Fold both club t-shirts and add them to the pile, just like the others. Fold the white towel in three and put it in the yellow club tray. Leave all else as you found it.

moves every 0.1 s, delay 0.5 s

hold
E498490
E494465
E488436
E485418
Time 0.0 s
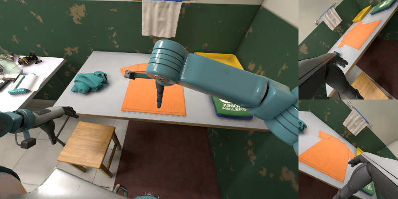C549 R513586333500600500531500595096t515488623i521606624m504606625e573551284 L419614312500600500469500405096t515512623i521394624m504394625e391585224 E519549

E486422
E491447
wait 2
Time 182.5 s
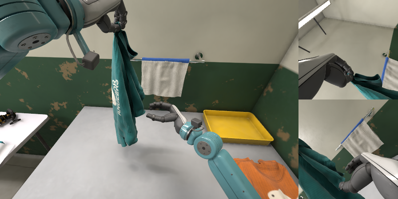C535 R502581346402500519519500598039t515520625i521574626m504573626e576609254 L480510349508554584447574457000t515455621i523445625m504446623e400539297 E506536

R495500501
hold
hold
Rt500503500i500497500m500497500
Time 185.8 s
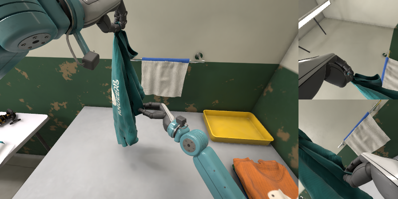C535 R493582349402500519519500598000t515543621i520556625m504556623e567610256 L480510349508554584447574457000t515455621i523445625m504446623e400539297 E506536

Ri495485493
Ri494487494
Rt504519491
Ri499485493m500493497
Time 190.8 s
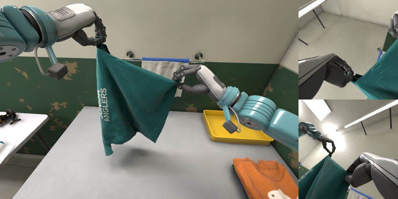C535 R521547341418536544478408533000t509544621i517552624m503557625e619564266 L464519350509561579447570452000t515455621i523445625m504446623e386545286 E506536

hold
hold
hold
R500492498505499496500 L498504500499501500500
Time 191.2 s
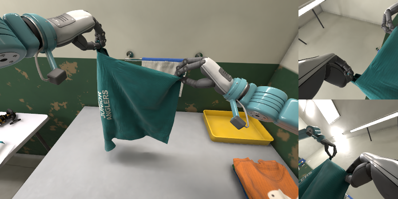C535 R522543340420538546470408524000t509544621i517552624m503557625e621556266 L464522350510561578447570452000t515455621i523445625m504446623e385546284 E506536

R501484496510498493500 L497509501498502500500
R502481496512498491500 L496511501498502500500
R503483496512498491500 L497511500498501500500
R503484497512498491500 L498510500
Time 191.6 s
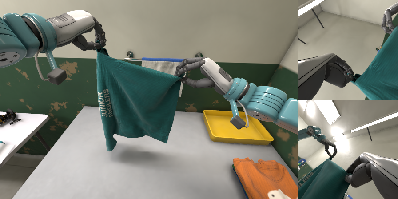C535 R522543340420538546469408523000t509544621i517552624m503557625e621556266 L464522350510562578447570452000t515455621i523445625m504446623e385546284 E506536

R502484497511498491500 L498511500498501500500
R501485497512498491500 L498511500
R500485496512498491500 L499510500499501500500
R500486497511498490500 L500510500498501499500
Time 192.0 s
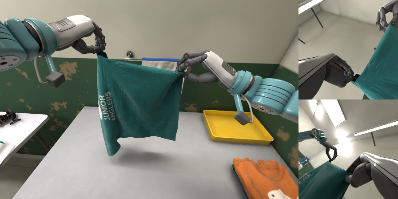C535 R523538339422539549461409512000t509544621i517552624m503557625e622548266 L463525350512563577446569451000t515455621i523445625m504446623e383547282 E506536

R499486498510497490500 L500510500498501499500
R498486498509495489500 L499510500498502499500
R498486498509494489500 L499510501498502498500
R498486498508494489500 L500510501498501498500
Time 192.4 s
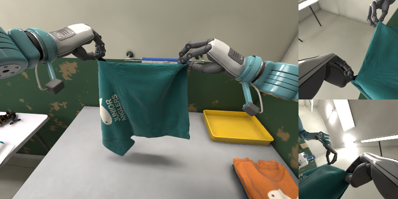C535 R524531338426540554449414495000t509544621i517552624m503557625e623538265 L462530350512565575446568450000t515455621i523445625m504446623e382549280 E506536

R498487498508495489500 L501511500498501498500
R497487499508495488500 L501511500498502499500
R496487499508495488500 L501511500498502499500
R495487499508494489500 L501511500498501498500e497500496
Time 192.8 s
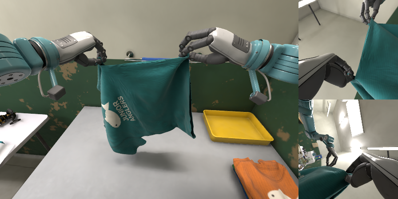C535 R524525337430542557438424479000t509544621i517552624m503557625e621529265 L462534350515567573445567450000t515455621i523445625m504446623e380550278 E506536

R495488499509494489500 L502511500497501498500
R495488499509495489500 L502511500497502498500
R494487499508495489500 L502512500
R494488499508494489500 L502512500498501498500
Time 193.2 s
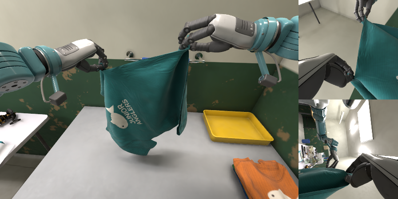C535 R523520336432546557429439465000t509544621i517552624m503557625e618519266 L462539350518568571446567449000t515455621i523445625m504446623e379552277 E506536

R493488499509494488500 L503512500498501498500
R493489499508495489500 L503511500498502499500
R493489499508495490500 L503511500498502499500
R493491499507495490500 L503511500498501499500
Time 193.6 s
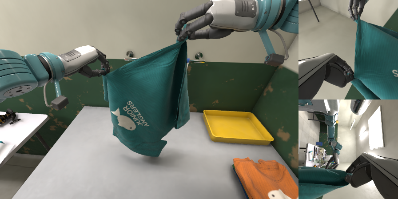C535 R520514336436550558423459451000t509544621i517552624m503557625e611508267 L463544350522571567447567448000t515455621i523445625m504446623e378553275 E506536

R494492500506496491500 L503510500498501498500
R495493500506497493500 L502508500
R495493499505497494500 L502507500499501499500
R496494499504498495500 L502506500
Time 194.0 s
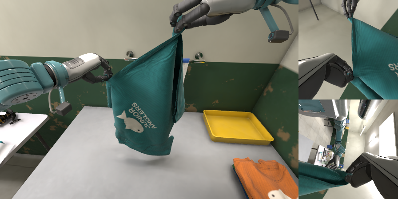C535 R518510335439553559423476441000t509544621i517552624m503557625e606503268 L465548350525572565447566447000t515455621i523445625m504446623e378554274 E506536

R497496500503498496500 L501505500
R498497500 L501503500499500500500
R500498500501499499500
hold
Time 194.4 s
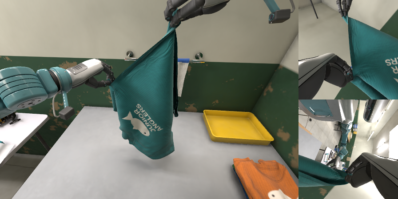C535 R515506335442555560424492435000t509544621i517552624m503557625e600498269 L466552350527573563448566446000t515455621i523445625m504446623e379556274 E506536

R500499499 L500501500
hold
hold
hold
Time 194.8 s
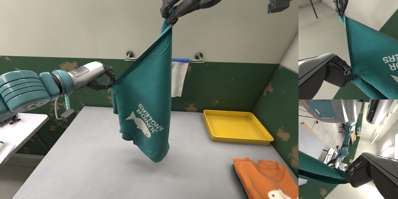C535 R514505335444556561426499433000t509544621i517552624m503557625e597496270 L467554349528573562448566446000t515455621i523445625m504446623e379557274 E506536

hold
hold
hold
hold
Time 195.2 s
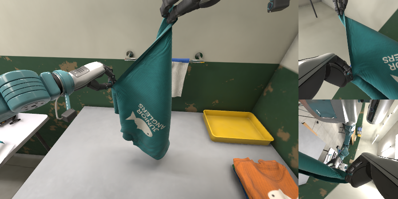C535 R513505335444556561426500432000t509544621i517552624m503557625e596496270 L467554349528573562448566446000t515455621i523445625m504446623e379557274 E506536

hold
Lt503482492
Lt502492497i498507497m500498500
Lt501513502i499490500m500487501
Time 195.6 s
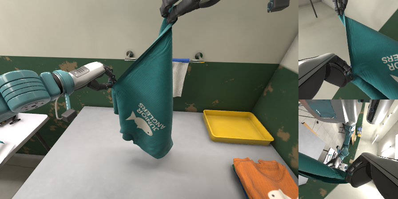C535 R513505335444556561426500432000t509544621i517552624m503557625e596496270 L467554349528573562448566446000t515455621i523445625m504446623e379557274 E506536

Lt500527503i499480501m500478502
Lt500531503i498478500m500480501
Lt499529501m500487501
Lt500511500i499494500m500495500
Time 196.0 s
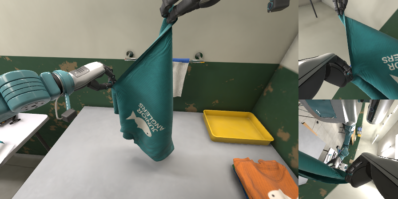C535 R513505335444556561426500432000t509544621i517552624m503557625e596496270 L467554349528573562448566446000t515455621i523445625m504446623e379557274 E506536

Lt500502500
Lt500497500
Lt500497500
hold
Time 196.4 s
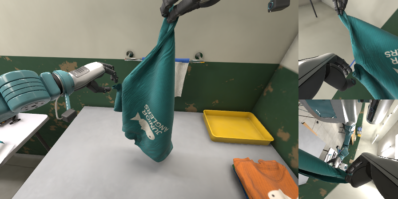C535 R514504335444556561426500432000t509544621i517552624m503557625e596496270 L467555350528574562448566445033t515475624i522428626m504427625e379557274 E506536

hold
hold
hold
hold
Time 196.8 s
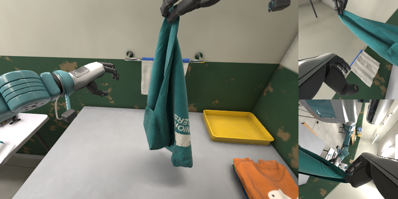C535 R514504335444556561426500432000t509544621i517552624m503557625e596496270 L467555349528574562448566445048t515485624i521422626m504422625e379557274 E506536

hold
L499500500
L497501499500500499500
L494502498500501497500
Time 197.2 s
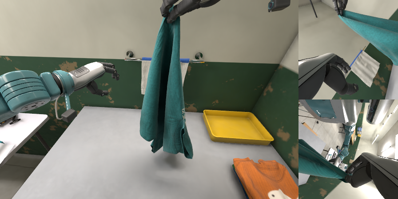C535 R514505335444556561426500432000t509544621i517552624m503557625e596496270 L467555349528573562448566446047t515484624i521422626m504422625e379557274 E506536

L489504497499501495500
L483507495498501493500
L476510493497501491500
L471512492496501489500
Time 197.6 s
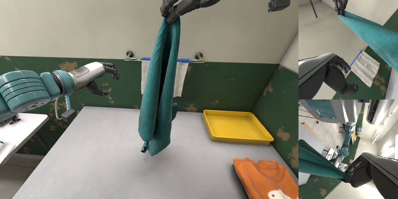C535 R514505335444556561426500432000t509544621i517552624m503557625e596496270 L467555349528573562448566446047t515484624i521422626m504422625e379557274 E506536

L469512492496501487500
L471512492496502487500
L480509494497501490500
L490506496498501494500
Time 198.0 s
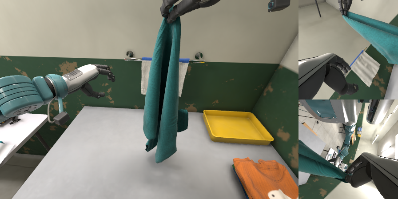C535 R514505335444556561426500432000t509544621i517552624m503557625e596496270 L462556348534572560452568445047t515484624i521422626m504422625e375556267 E506536

L495504497498501496500
L497504498499501496500
L497504498499501495500
L495504497498500495500
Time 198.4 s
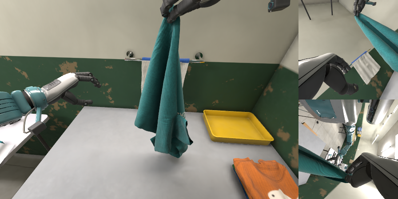C535 R514505335444556561426500432000t509544621i517552624m503557625e597496270 L449562344549567555465573442047t515484624i521422626m504422625e367547251 E506536

L494506497497500494500
L495509496495500491500
L495511495493499489500i500501500
L496511495492498488500
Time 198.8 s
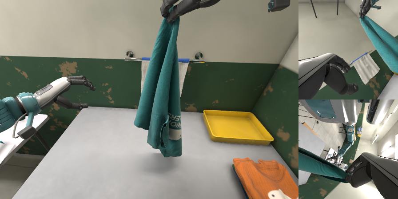C535 R514505335444556561426500432000t509544621i517552624m503557625e596496270 L448563343554565553468574441047t515484624i521422626m504422625e367546249 E506536

L498511495492498488500
L498511495492499488500
L498511495492499488500t500499500m500501500
L498511496492498488500
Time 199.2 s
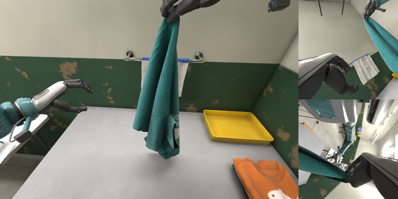C535 R514505335444556561426500432000t509544621i517552624m503557625e596496270 L446565341560562550475574438047t515484624i521422626m504422625e367551246 E506536

L499511496492498488500
L499511496492499488500
L499510496492499488500
L499510497492498488500
